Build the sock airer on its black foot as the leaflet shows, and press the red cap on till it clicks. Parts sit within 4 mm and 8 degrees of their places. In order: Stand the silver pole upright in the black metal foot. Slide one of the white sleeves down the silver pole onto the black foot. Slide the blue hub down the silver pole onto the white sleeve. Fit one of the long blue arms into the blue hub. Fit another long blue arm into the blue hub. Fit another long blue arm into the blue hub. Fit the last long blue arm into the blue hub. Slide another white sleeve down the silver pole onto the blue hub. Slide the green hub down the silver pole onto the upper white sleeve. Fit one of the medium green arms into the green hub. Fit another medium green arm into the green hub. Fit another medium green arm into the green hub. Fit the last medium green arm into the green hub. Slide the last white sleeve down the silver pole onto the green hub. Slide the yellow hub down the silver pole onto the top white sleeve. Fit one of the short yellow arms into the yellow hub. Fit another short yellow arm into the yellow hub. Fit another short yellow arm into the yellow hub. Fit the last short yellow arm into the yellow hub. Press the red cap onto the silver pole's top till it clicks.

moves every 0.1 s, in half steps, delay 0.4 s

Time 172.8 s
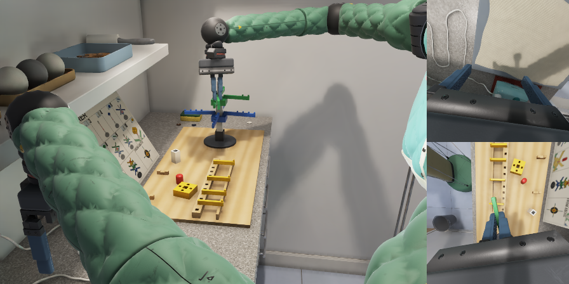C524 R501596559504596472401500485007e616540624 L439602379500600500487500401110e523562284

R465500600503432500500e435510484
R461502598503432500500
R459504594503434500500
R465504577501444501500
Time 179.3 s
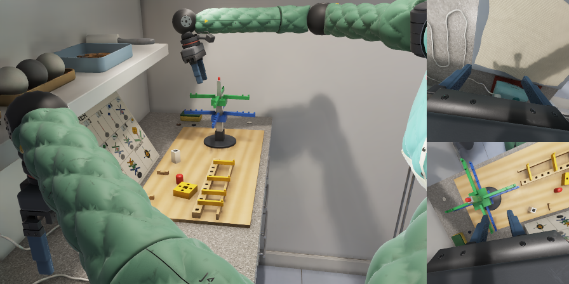C524 R488595600526596492469501405040e600540620 L439602378500600500487500401110e523562284

R451580430500526500500e422542469
R434570433499522501500e412544462
R425564433500520503500
R424552446501518501500
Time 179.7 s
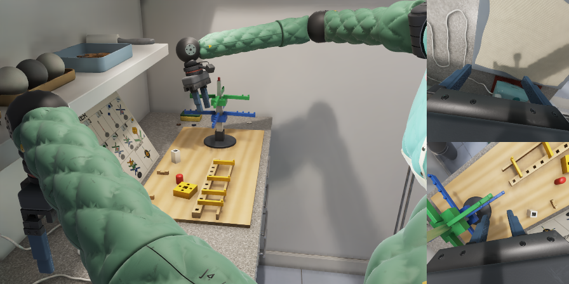C524 R488617586522597487448501415040e601546620 L439602379500600500487500401110e523562284

R429538464501512501500
R442524483501506501500
R462510496
R479500499
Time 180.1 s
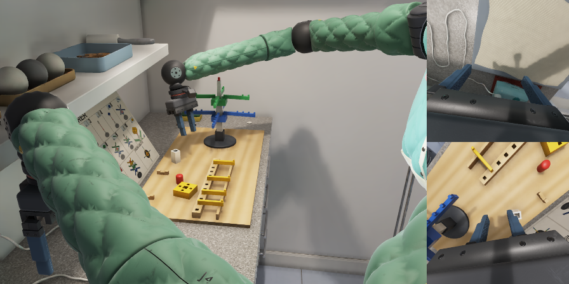C524 R473633572520597483435500424040e586554613 L438603378500600500487500401110e523562284

R493496499
hold
hold
hold
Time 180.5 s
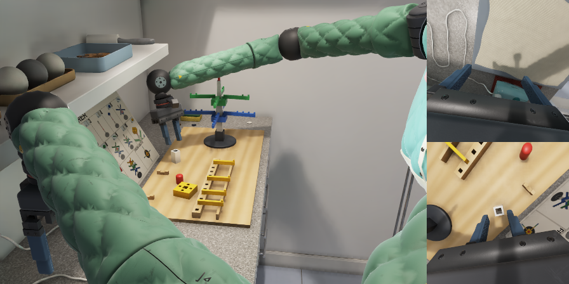C524 R462639569519597483431501427040e574559606 L438602379500600500487500401110e523561284

hold
hold
R503498500
hold
R503496500
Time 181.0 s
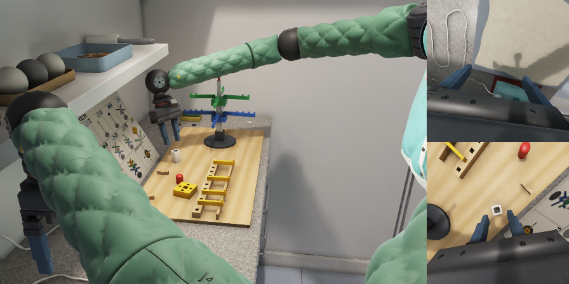C524 R461639569519597483431501427040e573559605 L439602378500600500487500401110e523561284

hold
hold
hold
hold
hold
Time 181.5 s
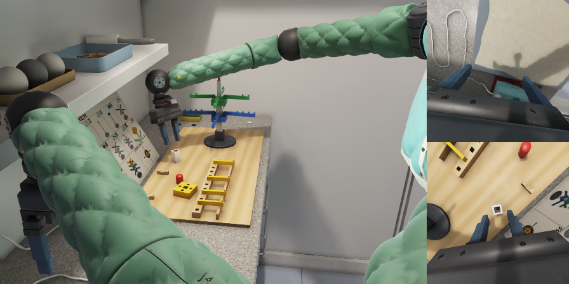C524 R461639569519597483431501427040e573559606 L439602378500600500487500401110e523561284

R506512494499502501500
R510528493
R514542491
R510544490
R508538491
R507526496500500500460
R503510497
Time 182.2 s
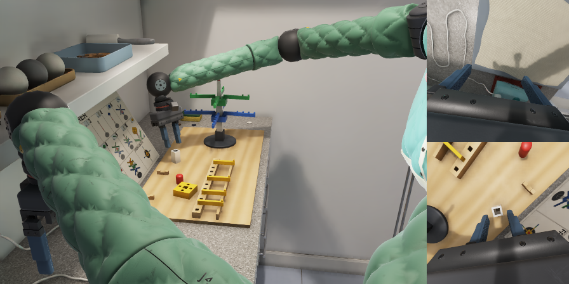C524 R462642569518597482431500428040e573561606 L439602378500600500487500401110e523562284

hold
hold
hold
hold
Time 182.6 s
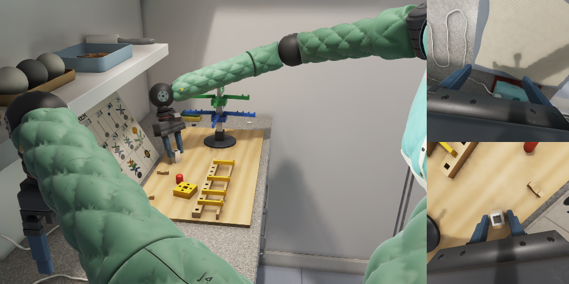C524 R463651567519597482431500428040e573564605 L438602378500600500487500401110e523561284

R503494500
R503478500
R508456500
R530432504500492500500
R554416510500486500500e530466524
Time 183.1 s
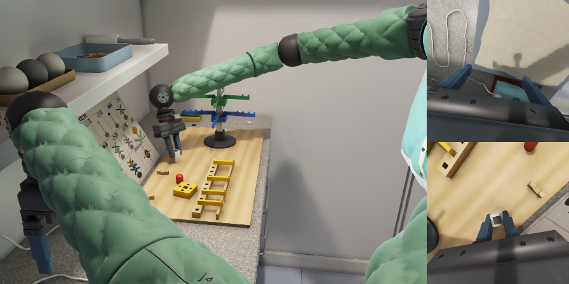C524 R463651567518597482431500428023e573564605 L439602378500600500487500401110e523561284

R574408519500480500500e547458532
R584404528499476499500e554456533
R574406541499474499500
R559404554499474499500
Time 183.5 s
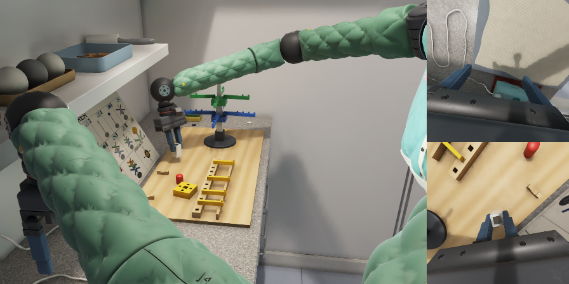C524 R464646568518597482431500427023e577561607 L438602378500600500487500401110e523561284

R539404569500474497500
R525404577501476499500
R520402583500476500500
R518402585500476500500
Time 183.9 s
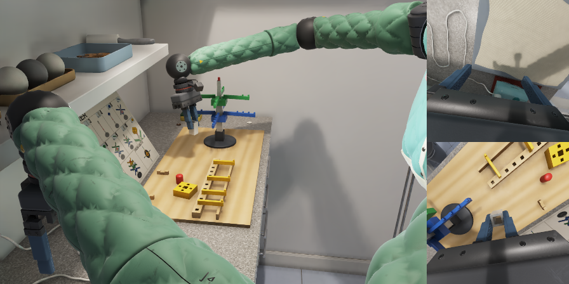C524 R481624575521597486446499416023e592550616 L439602378500600500487500401110e523562284

R518402585501476499500
R521406579501476499500
R525420566500478500500
R531438549500484500500e506478503
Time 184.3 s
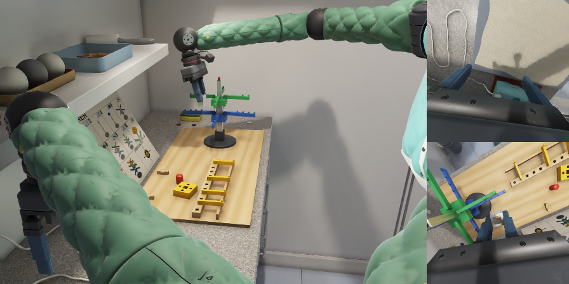C524 R488604591523597490462499407023e601543620 L438602379500600500487500401110e523562284

R532468525501490499500e507490501
R528494502e500502500
R518504495
hold
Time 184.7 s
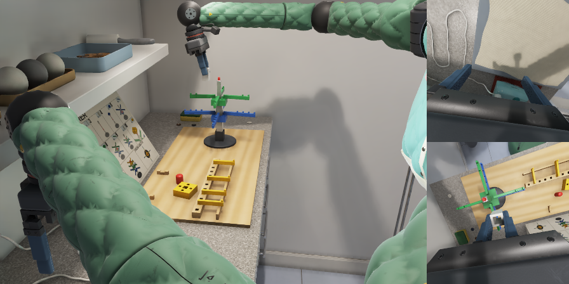C524 R492585609525597494479499402023e606538622 L439602378500600500487500401110e523562284

hold
hold
hold
hold
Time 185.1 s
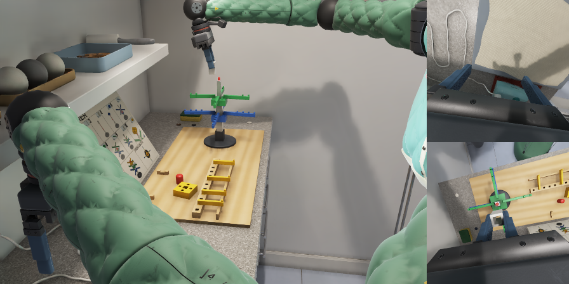C524 R497582612526596495484500401023e610536623 L439602378500600500487500401110e523561284

R504494496
hold
hold
R501496496
